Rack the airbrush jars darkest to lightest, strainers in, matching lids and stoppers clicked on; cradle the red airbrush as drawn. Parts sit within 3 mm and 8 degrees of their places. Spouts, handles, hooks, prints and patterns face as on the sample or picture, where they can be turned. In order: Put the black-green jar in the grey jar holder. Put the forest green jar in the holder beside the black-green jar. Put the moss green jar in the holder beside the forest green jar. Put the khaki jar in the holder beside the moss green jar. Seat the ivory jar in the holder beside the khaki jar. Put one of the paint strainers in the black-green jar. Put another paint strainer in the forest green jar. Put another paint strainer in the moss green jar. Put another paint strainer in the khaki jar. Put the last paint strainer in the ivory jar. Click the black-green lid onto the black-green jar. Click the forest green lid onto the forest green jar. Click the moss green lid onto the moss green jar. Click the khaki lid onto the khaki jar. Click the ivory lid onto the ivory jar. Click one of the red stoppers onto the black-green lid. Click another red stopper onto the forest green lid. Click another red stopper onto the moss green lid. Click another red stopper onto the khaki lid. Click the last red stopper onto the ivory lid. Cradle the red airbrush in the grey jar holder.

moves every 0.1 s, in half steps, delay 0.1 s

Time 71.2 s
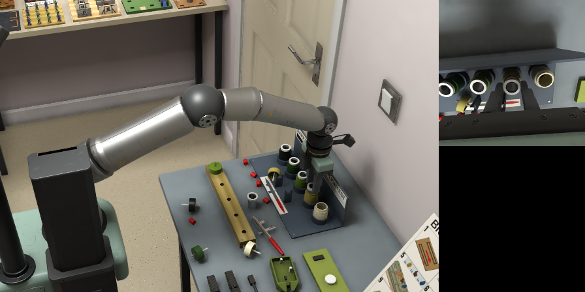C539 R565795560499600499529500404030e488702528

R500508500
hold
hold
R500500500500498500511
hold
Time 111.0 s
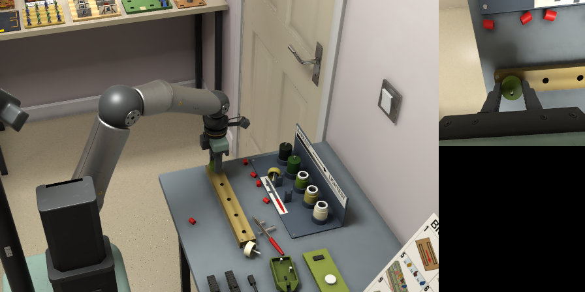C539 R496802590500600500530500405036e441704530

R500430500
R500428500e481492487
R500428500
R503430497
R512438496
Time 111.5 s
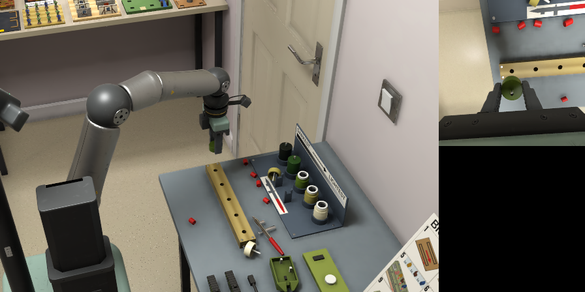C539 R496782590500600500530500405036e435702528

R527452495
R550474490
R569490484
R589508480
R603522477
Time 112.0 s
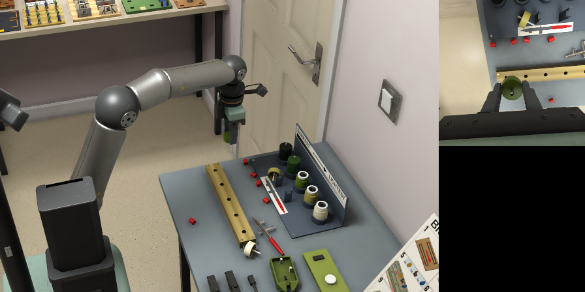C539 R509773587500600500530500405036e439703528

R610530475e583542503
R610530475e584548502
R610530475e582556507
R610530475
R610530475
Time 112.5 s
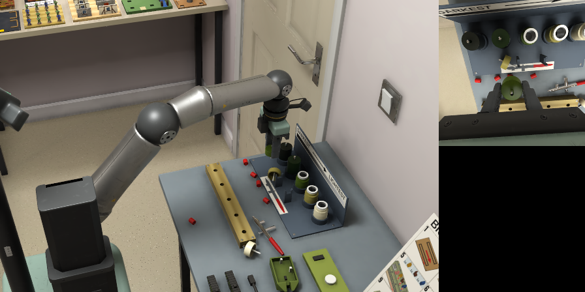C539 R539781580499600500530500405036e462716530

R605532477
R575532484
R542530489
R516518497
hold
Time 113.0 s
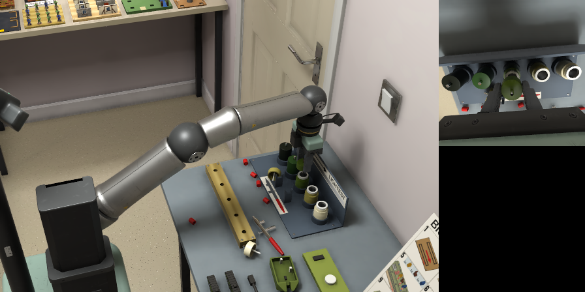C539 R560790575500600500530500405036e479734534

R500498500
R500498500500500500504
hold
R500504500500500500504
R500510500
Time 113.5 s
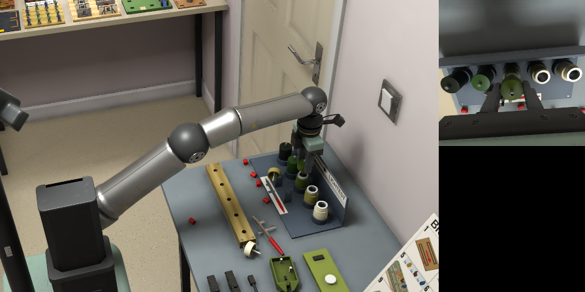C539 R560790575500600500530500405038e479735535

R500518500
R500524500
R501524498
R501520498
R500520500
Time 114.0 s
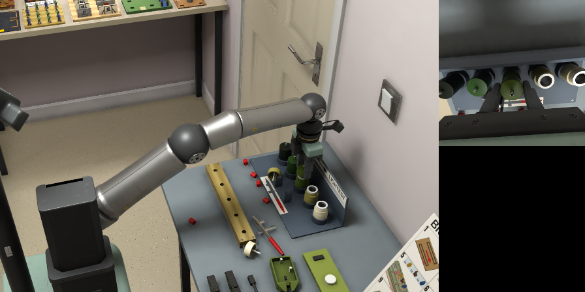C539 R560795575500600500530500405039e480735534

R500520500
R500518500
R500516500
R500512500
R500512500
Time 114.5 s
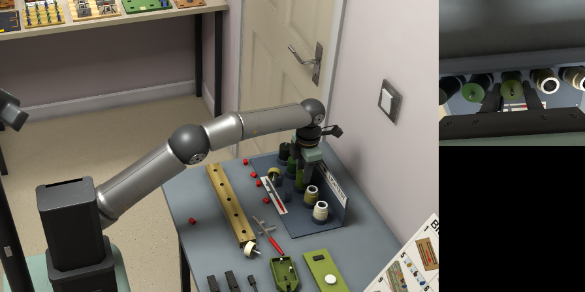C539 R560800575500600500530500405039e480735534

hold
hold
R500508500
R500504500500500500510
R500502500500500500509
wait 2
R500498500
R500490500
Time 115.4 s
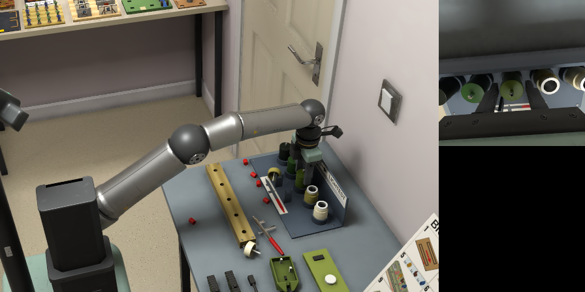C539 R560800575500600500530500405048e480735534

R500480500
R500472500
R500472500
R500484500
R500496500500500500468
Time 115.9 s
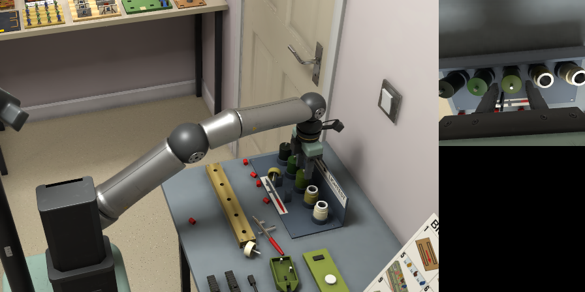C539 R560794575500600500530500405048e479734534

R499504502
R499506502
R500508500
R500510500
R500512500
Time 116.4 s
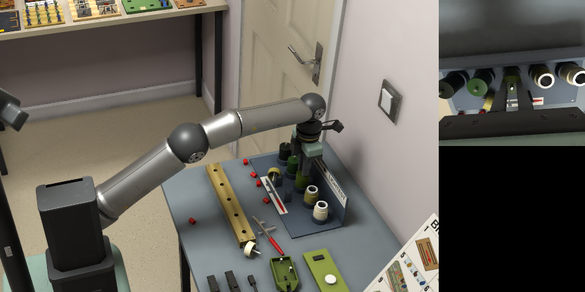C539 R560795575500600500530500405016e479734534

R500516500e505504493
R500520500
R500528500
R500536500
R500542500
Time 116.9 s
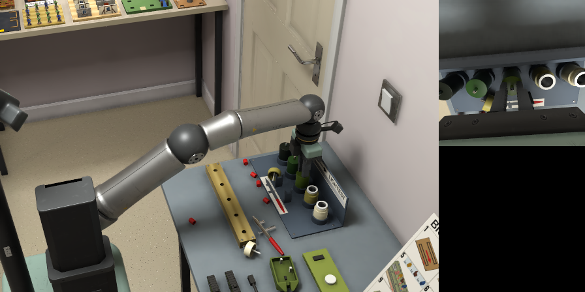C539 R560796575501600500530500405016e479734533

R501544498
R501546498
R500548500
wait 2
R501530498
R501514498
R501502498
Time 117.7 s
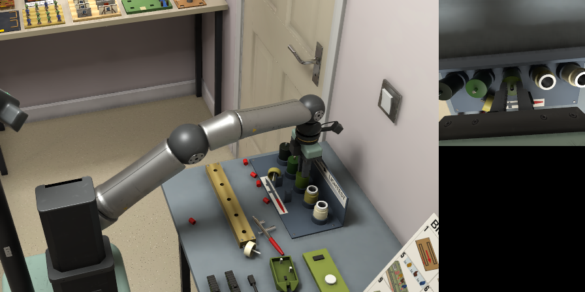C539 R560796575501600500530500405016e479734533

R500494500
R500482500
R497474501500496500500
R492474506500484500500
R482478509500472500535
